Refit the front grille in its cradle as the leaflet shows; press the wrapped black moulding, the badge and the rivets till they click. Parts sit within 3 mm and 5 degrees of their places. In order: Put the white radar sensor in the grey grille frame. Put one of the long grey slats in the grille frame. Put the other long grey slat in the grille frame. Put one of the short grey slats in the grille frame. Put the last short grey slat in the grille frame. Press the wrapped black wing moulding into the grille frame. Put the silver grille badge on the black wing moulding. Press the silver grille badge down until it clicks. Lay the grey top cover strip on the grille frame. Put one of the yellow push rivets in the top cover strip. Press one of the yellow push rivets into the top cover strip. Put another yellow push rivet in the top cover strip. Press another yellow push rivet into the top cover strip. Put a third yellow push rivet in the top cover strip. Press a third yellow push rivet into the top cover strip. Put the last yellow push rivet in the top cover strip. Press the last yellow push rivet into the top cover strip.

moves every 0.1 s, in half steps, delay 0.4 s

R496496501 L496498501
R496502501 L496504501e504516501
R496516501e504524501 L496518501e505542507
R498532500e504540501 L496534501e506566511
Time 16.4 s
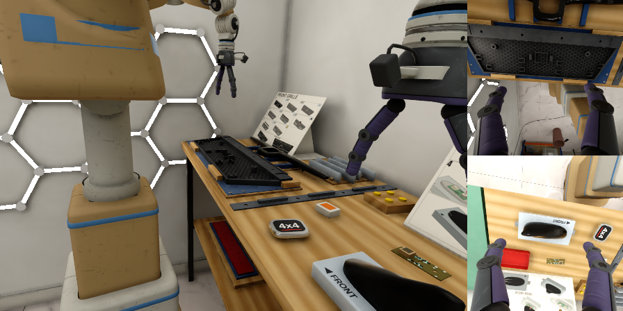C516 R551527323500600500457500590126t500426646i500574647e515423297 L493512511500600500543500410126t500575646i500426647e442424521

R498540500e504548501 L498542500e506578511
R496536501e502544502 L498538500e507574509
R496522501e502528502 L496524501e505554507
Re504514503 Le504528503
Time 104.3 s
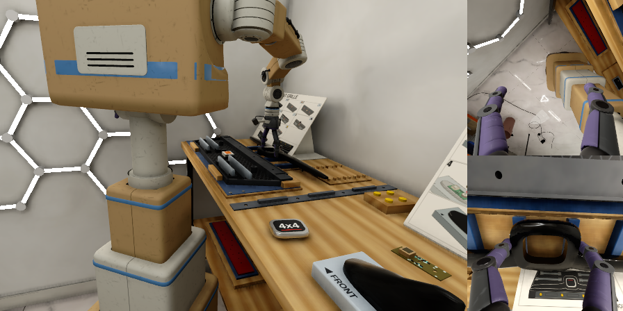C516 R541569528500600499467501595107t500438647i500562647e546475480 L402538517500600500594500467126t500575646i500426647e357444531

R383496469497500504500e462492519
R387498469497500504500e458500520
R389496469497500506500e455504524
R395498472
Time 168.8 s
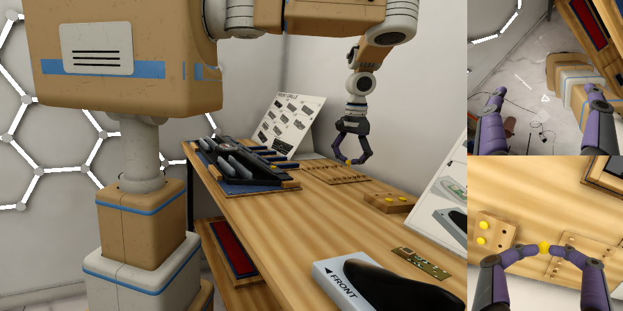C516 R586558449501600499446501584013t500483629i500513630e579466402 L400538510500600500594500466126t500575646i500426647e355444525

hold
B500500501
B501501507
B502502518
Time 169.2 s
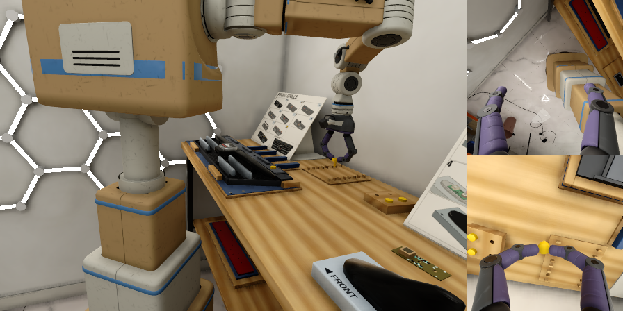C516 R582558452500600500451500587013t500483629i500513630e579466403 L400538510500600500594500465126t500575646i500426647e355444525

B503504531
B505506543
B506508554
B507509562
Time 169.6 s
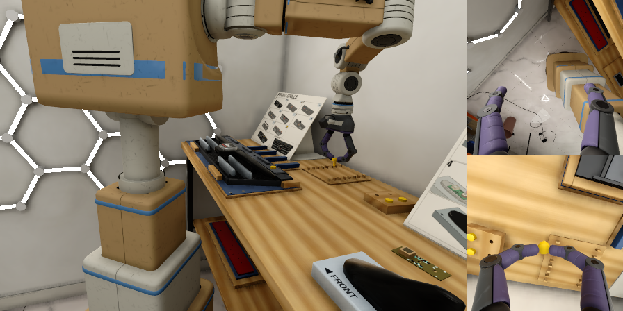C516 R581558453500600500450500587013t500483629i500513630e579466404 L400538510500600500594500466126t500575646i500426647e354444525

B508510571
B508511576
B508511578
B509511579
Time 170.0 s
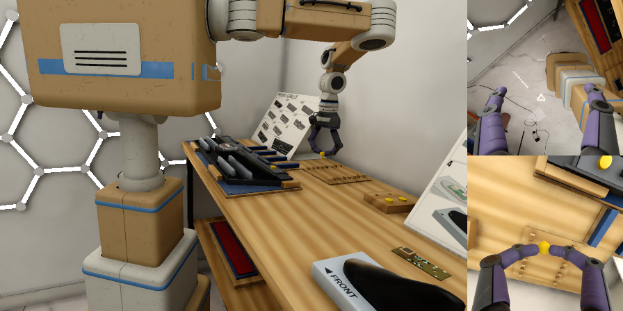C516 R575558476500600500439500579013t500483629i500513630e579466431 L387538507500600500598500480126t500575646i500426647e337445513

B509511578
R500498498 B508510573
B507509566
B506508560
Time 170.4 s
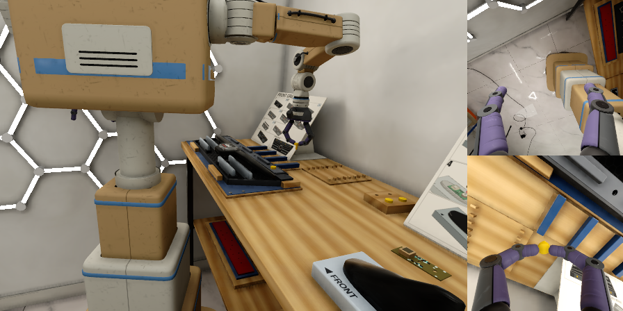C516 R560558505500600500424500566013t500483629i500513630e574466458 L370538500500600500600500499126t500575646i500426647e322444498

B505507549
B504505538
B503504525
B502502512
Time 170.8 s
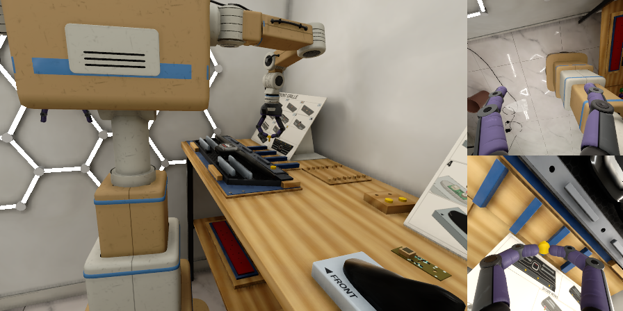C516 R535558537500600500411500546013t500483629i500513630e558466497 L351538486500600500597500523126t500575646i500426647e304444472

hold
hold
hold
hold
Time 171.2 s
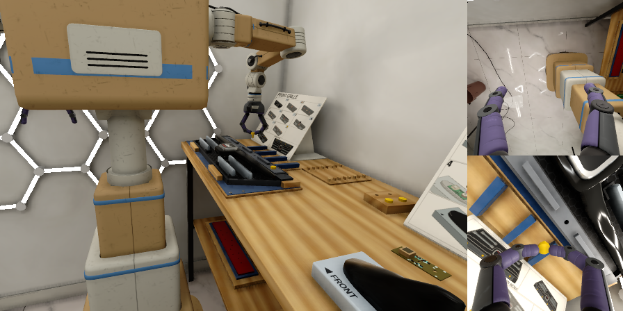C516 R523558547500600500407500537013t500483629i500513630e552466507 L345538480500600500595500532126t500575646i500426647e300444463

hold
R482496517500506500500
R467496539500514500500
R450496561500520500500
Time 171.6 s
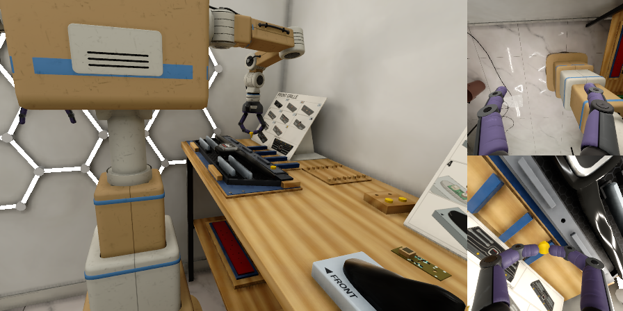C516 R523558548500600500407500537013t500483629i500513630e551466508 L345538479500600500595500532126t500575646i500426647e300444463

R439498575500524500500
R431496584502528500500
R429496586502528498500
R431498584500528498500e392496567
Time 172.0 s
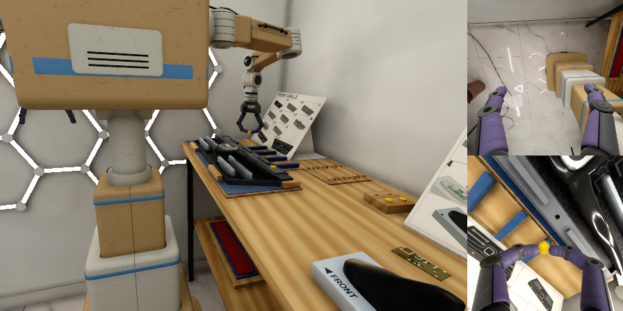C516 R520558552499600500409500541013t500483629i500513630e548467513 L345538479500600500595500532126t500575646i500426647e300444463

R439502575502526500500e395496559
R461512552504518499500
R479528523502508500500
R497526504
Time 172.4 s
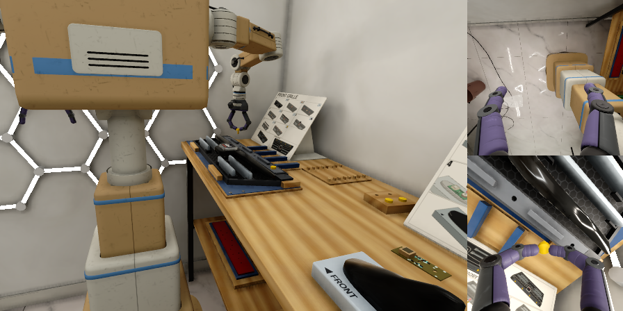C516 R504558572500600499420500560013t500483629i500513630e526468531 L345538480500600500595500532126t500575646i500426647e300444463

R500510498
R499502496502500500500
R499498496
hold
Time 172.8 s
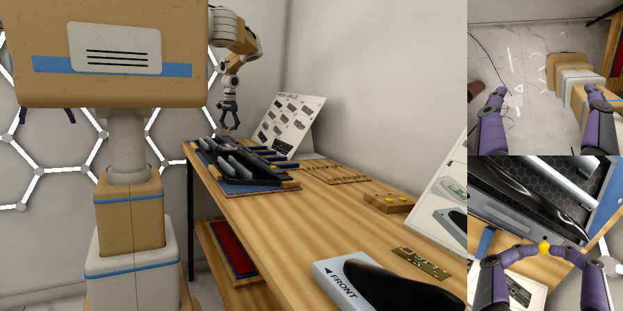C516 R497563581500600499427501568013t500483629i500513630e515470536 L345538479500600500595500532126t500575646i500426647e300444463

hold
hold
hold
R501498496
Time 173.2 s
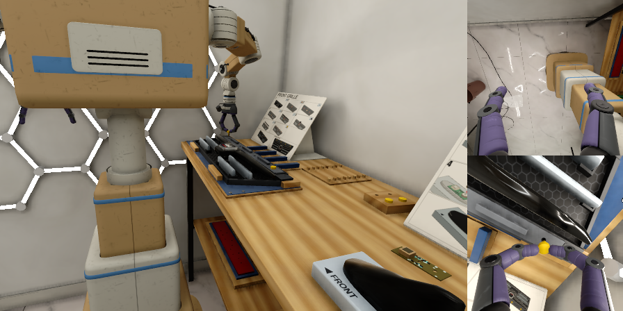C516 R497564582500600500427500568013t500483629i500513630e515471536 L345538479500600500595500532126t500575646i500426647e300444463

R503498494t500504498i500492495
hold
hold
hold
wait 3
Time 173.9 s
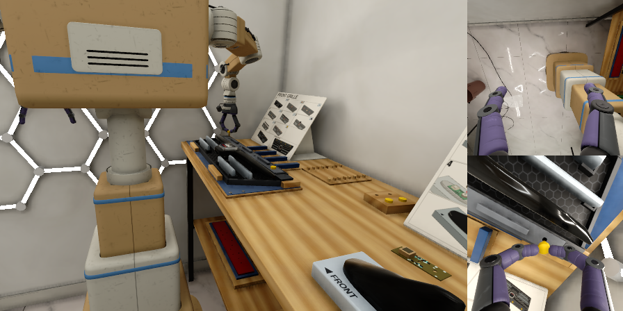C516 R498564581500600500427500568013t500483629i500513630e515471536 L345538480500600500595500532126t500575646i500426647e300444463

R500502498
R500508500
R500512500
R500512498
R499510496
R499510496
R499510496
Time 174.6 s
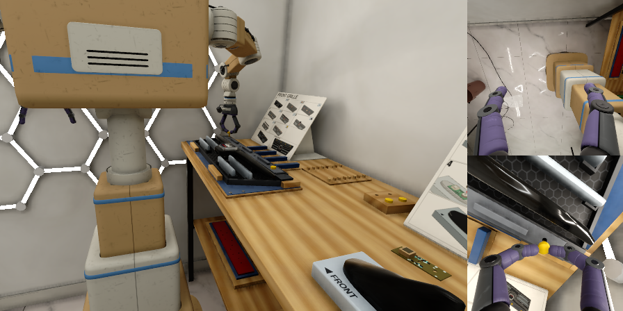C516 R498565582500600500427500568013t500483629i500513630e515471536 L345538480500600500595500532126t500575646i500426647e300444463

R499510496
R499508496
R499506496
R499504496
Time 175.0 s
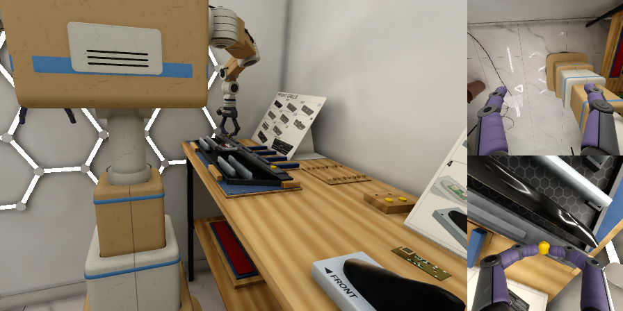C516 R498569582500600500427500568013t500483629i500513630e513474536 L345538479500600500595500532126t500575646i500426647e300444463

hold
hold
hold
Rt500502499i500496498
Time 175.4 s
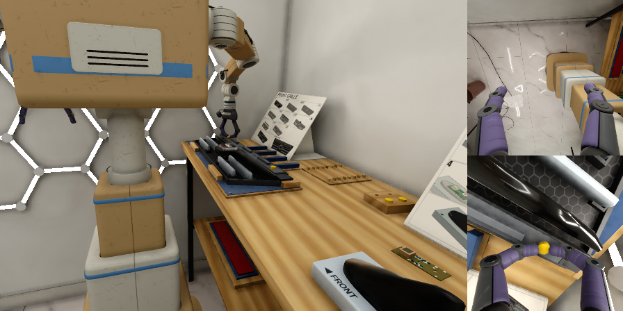C516 R498571582500600500427500568013t500483629i500513630e512475536 L345538480500600500595500532126t500575646i500426647e300444463

Rt500500499i500499500
Rt500498500i500502500
Rt500496500i500504500
Rt500494501i500508500
Rt500496500
Rt500499500
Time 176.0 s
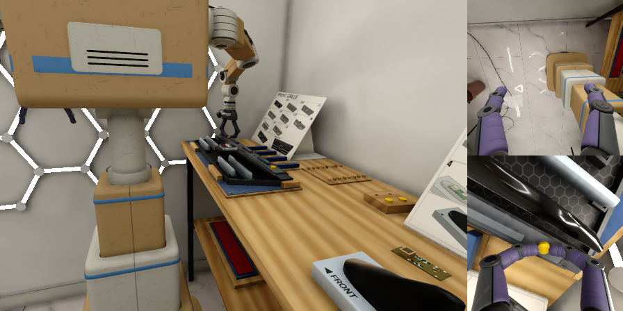C516 R498571582500600500427500568014t500482630i500513630e512475536 L345538480500600500595500532126t500575646i500426647e300444463

Rt500501500
hold
hold
hold
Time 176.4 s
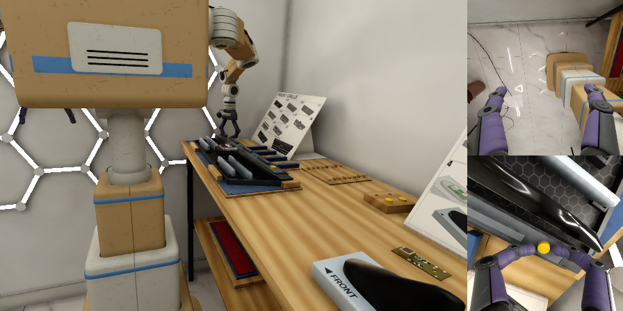C516 R498571582500600500427500568026t500477630i500519630e512475536 L345538480500600500595500532126t500575646i500426647e300444463

R505484491
R510474485
R517482479
R521498477
R514512482
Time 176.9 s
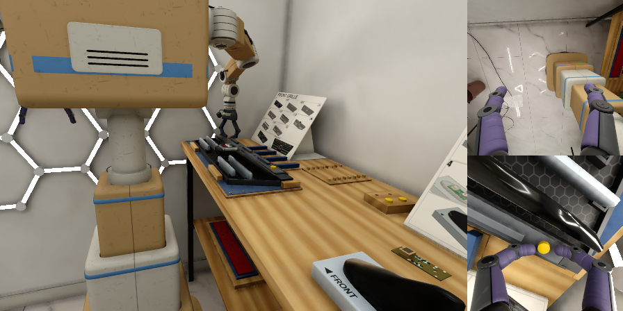C516 R498571582500600500427500568027t500477630i500521630e512475536 L345538480500600500595500532126t500575646i500426647e300444463

R505518491
R501520496
R501524494i500502503
R503522492i500503506
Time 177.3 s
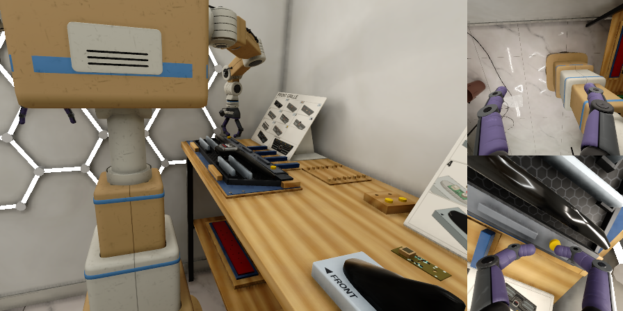C516 R501569578500600500427500568027t500478630i500521629e519473534 L345538479500600500595500532126t500575646i500426647e300444463

Ri500504508
Ri500505509
R507516489i500506511
Ri500507512
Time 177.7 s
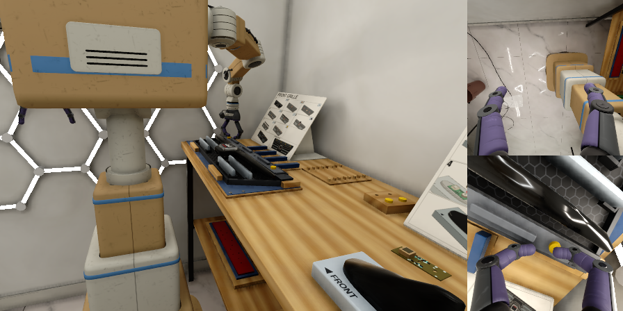C516 R501571579499600501427499568025t500478630i500519624e519475534 L344538479500600500595500532126t500575646i500426647e300444463

Ri500508512
Ri500509512
Ri500511512
R507516489i500512513
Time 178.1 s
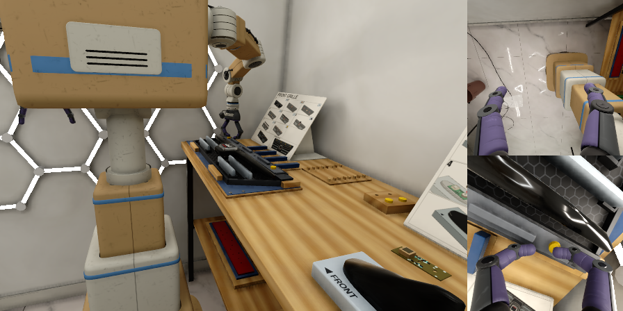C516 R501571579499600502427498568024t500478630i500518625e519475534 L344538479500600500595500532126t500575646i500426647e300444463

R507496489i500513513
R506472485i500513512
R499458460i500512509
R493454430i500506502
R491464402i500495494e562478467
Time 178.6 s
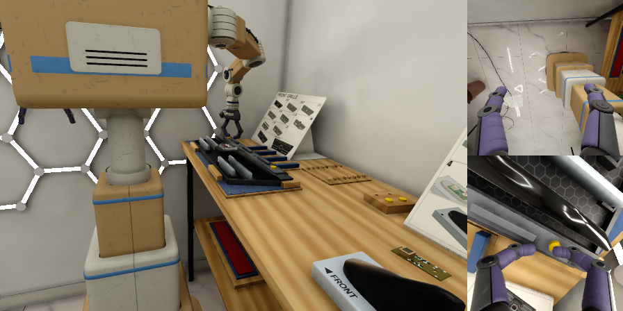C516 R501570579499600502427498568025t500478630i500519629e520474534 L344538479500600500595500532126t500575646i500426647e300444463

R490484394i500492492e550488469
R491496406i500493493
R493498434
R497498464
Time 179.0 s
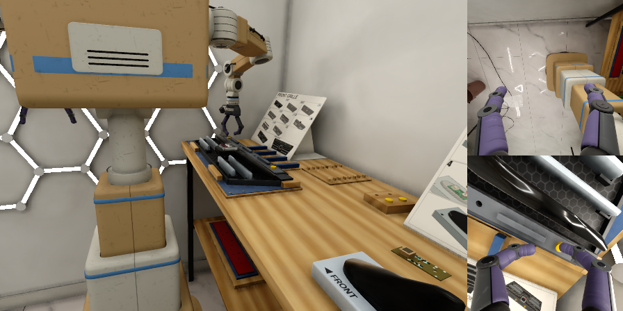C516 R501563571500600501427500568037t500478630i500531639e528470530 L345538480500600500595500532126t500575646i500426647e300444463

R498496486
hold
hold
hold
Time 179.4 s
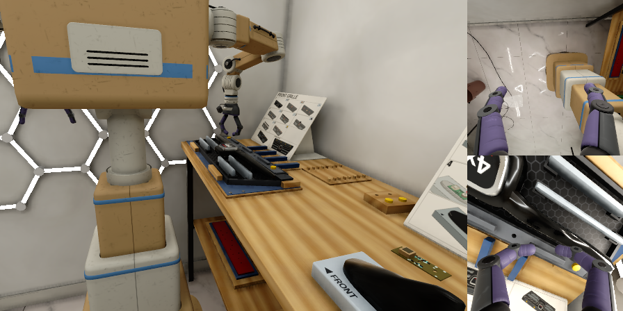C516 R499562552500600501427500568028t500477630i500522631e537469523 L345538479500600500595500532126t500575646i500426647e300444463

hold
R500498498
R498500498
R498498498
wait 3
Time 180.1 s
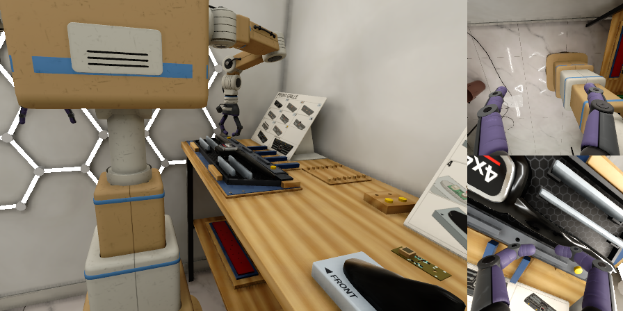C516 R499562552500600500427500568028t500477630i500522631e537469523 L345538480500600500595500532126t500575646i500426647e300444463

R500498498 B500500497
B500498487
B499496472
B499494457
B498493445
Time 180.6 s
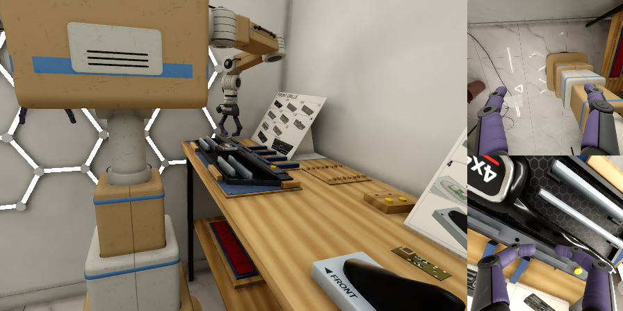C516 R499562552500600500427500568028t500477630i500522631e537469524 L345538480500600500595500532126t500575646i500426647e300444463

B498492435
B498491429
B498490425
B497490425
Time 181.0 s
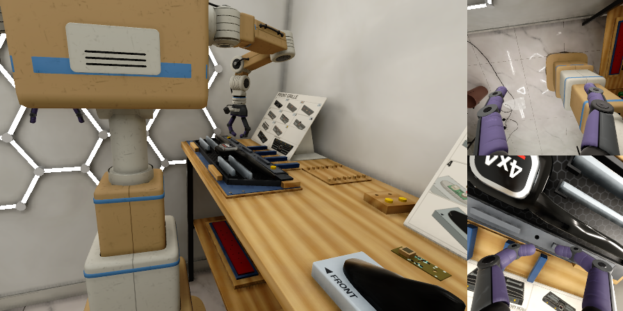C516 R511562545500600500433500575028t500477630i500522631e544469515 L350538487500600500597500523126t500575646i500426647e304444472

B497491429
B498492435
B499493447
B499495459
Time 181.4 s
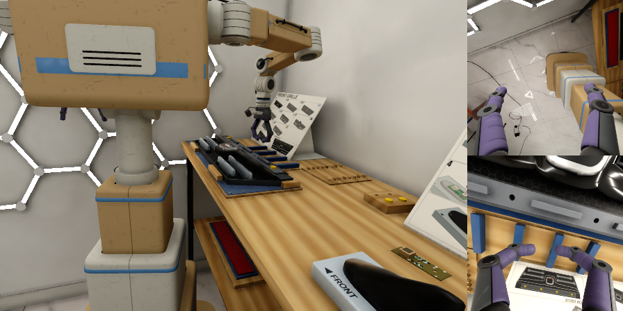C516 R537562523500600500452500588028t500477630i500522631e564469483 L368538504500600500600500500126t500575646i500426647e321444502

B499497474
hold
hold
hold
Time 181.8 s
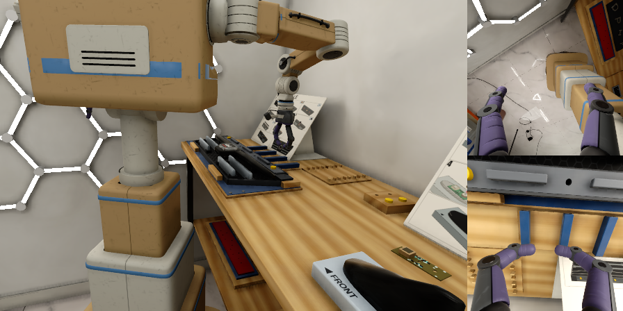C516 R552562505500600500466500594028t500477630i500522631e572469464 L381538512500600500599500485126t500575646i500426647e333444516

hold
hold
hold
hold
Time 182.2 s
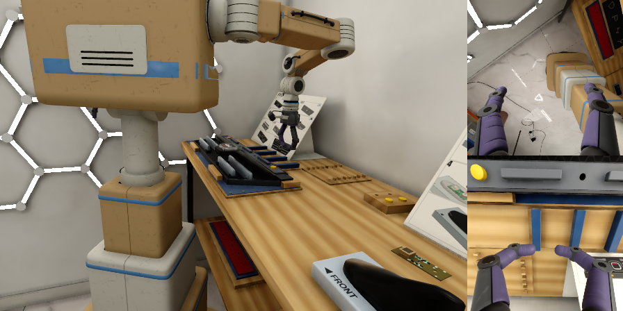C516 R554562501500600500469500595028t500477630i500522631e573469457 L384538513500600500598500482126t500575646i500426647e337444520

R511496478500496500500
R524496456500492500500
R539498432500488500500
R551498414500486500500
R556498408500486500500
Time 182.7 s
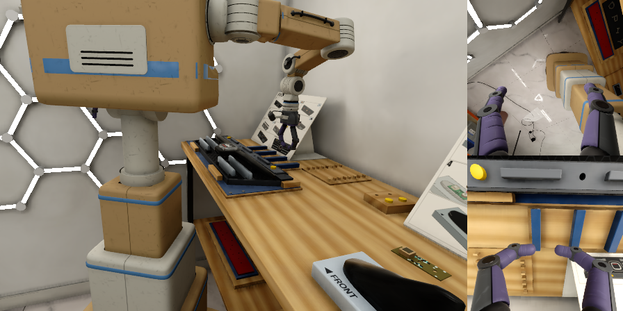C516 R554562501500600500469500595028t500477630i500522631e573469457 L384538513500600500598500482126t500575646i500426647e337444520

R556496406500484500500
R556496406500484500500
R558496403500484500500
R556498406500484498500
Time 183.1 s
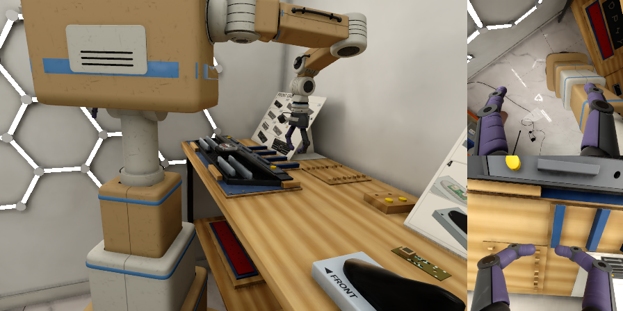C516 R563562486500600500461500592028t500477630i500522631e578467438 L384538513500600500598500482126t500575646i500426647e337444520

R558498403498484498500
R556498406498484500500e482492428
R556496406500484500500e479494432
R556496406500484500500e478490440
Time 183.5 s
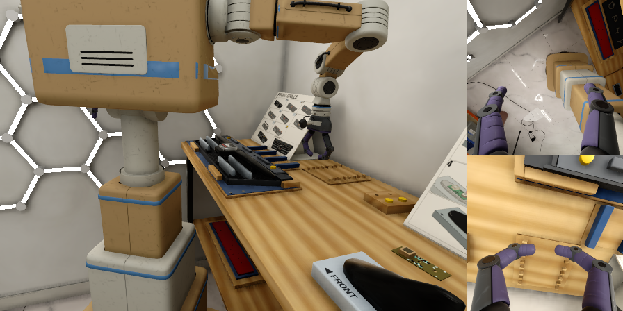C516 R574562469499600501452499588028t500477630i500522631e578466422 L384538513500600500598500482126t500575646i500426647e337444520

R558496405500482498500e479486450
R558498403500482498500e481486460
R556496408500484498500e484492470
R554496408500484498500
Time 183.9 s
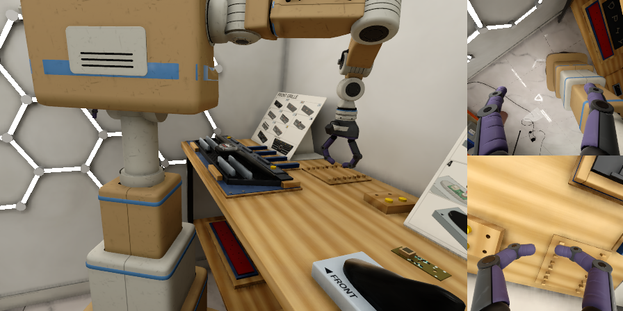C516 R586562449499600500442500581028t500477630i500522631e573463405 L384538513500600500598500482126t500575646i500426647e337445520

R549500417500486498500
R533514443500490498500
R518526469
R505520491
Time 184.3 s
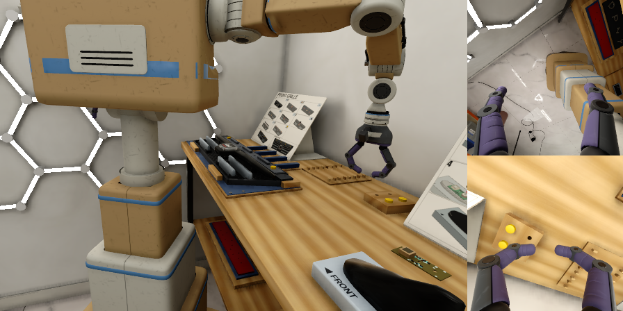C516 R599562429500600500432500574028t500477630i500522631e569461396 L384538513500600500598500482126t500575646i500426647e337444520

R500510498
R498502498500500500500
hold
hold
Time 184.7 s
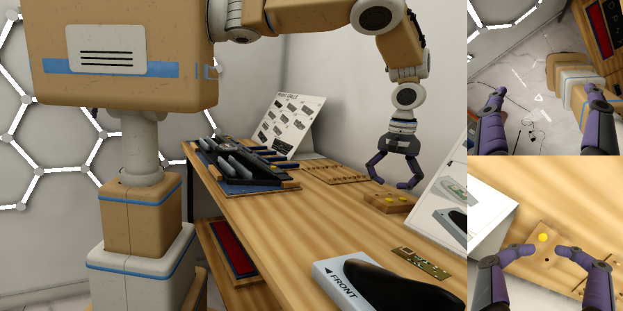C516 R607566416500600500427500568028t500477630i500522631e569461396 L384538513500600500598500482126t500575646i500426647e337444520

R496514499
R496532497
R497538496
R498532498500498498500
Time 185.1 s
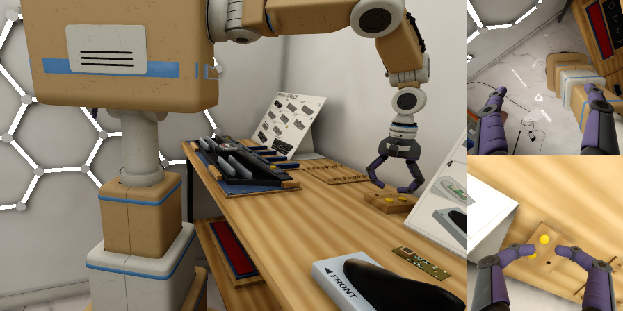C516 R607567416500600500427500568028t500477630i500522631e569462396 L384538513500600500598500482126t500575646i500426647e337444520

R498516498
R498502498500500500500
R498498498t500498500i500499500
Rt500502498i500493497
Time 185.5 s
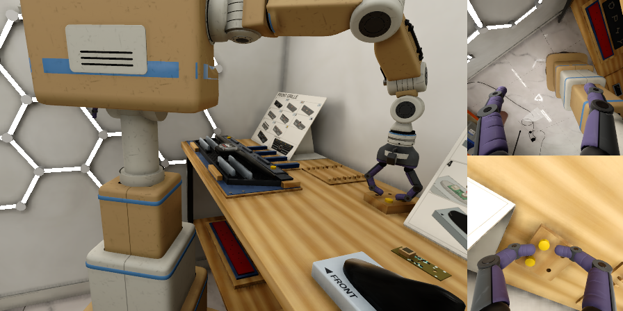C516 R607573416500600500427500568028t500477630i500522631e570464399 L384538513500600500598500482126t500575646i500426647e337444520

Rt500506497i500488495
Rt500507497i500488495
Rt500505499i500492498
Ri500497501
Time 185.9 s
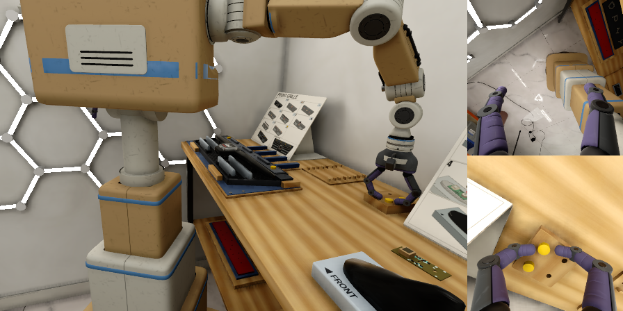C516 R607575416500600500427500568028t500477630i500522630e571465400 L384538513500600500598500482126t500575646i500426647e337444520

Rt500503500
Rt500504499i500496499
Rt500505499i500495499
Ri500494499
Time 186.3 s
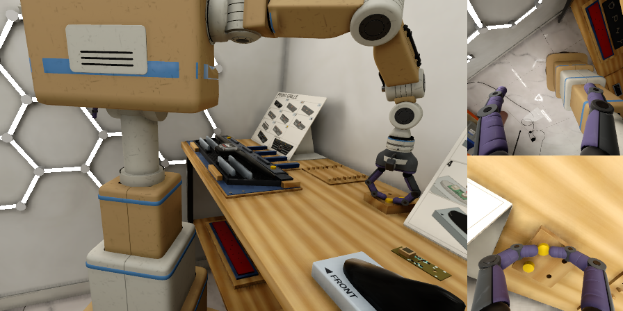C516 R607575416500600500427500568014t500482628i500513627e571465400 L384538513500600500598500482126t500575646i500426647e337444520

hold
R498496498
R498476498
R494452501
R485430510t500506498i500492496
R473420524
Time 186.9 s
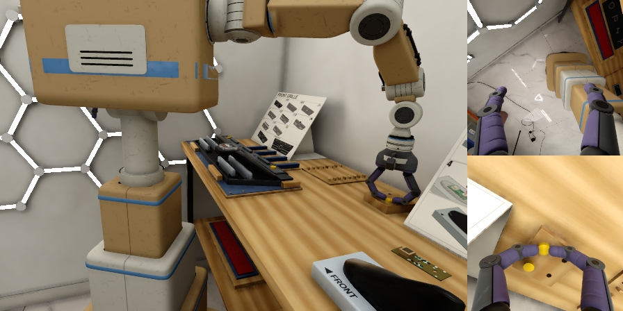C516 R607575416500600500427500568014t500483629i500513629e571465400 L384538513500600500598500482126t500575646i500426647e337444520

R454438547e487482480
R434466565e495498493
R426486577e505506509
R420494581e510512517
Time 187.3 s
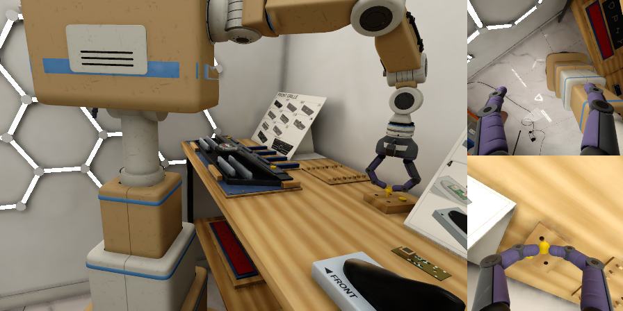C516 R605565417500600500427500568013t500483630i500513630e569461396 L384538513500600500598500482126t500575646i500426647e337444520

R420496583
R422498579
R420496581
R420498581
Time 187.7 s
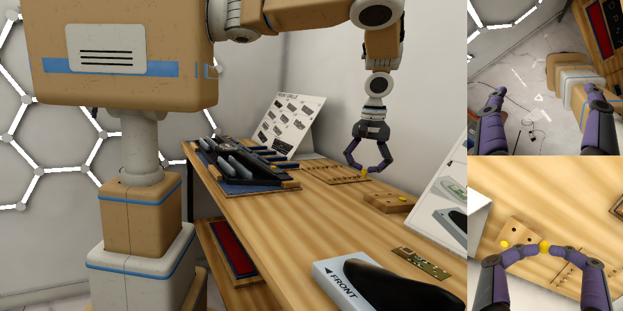C516 R592558432501600500427501568013t500484630i500513630e567459393 L384538513500600500598500482126t500575646i500426647e337444520

R422498579
R420498581
R420498579
R422496579e515518611
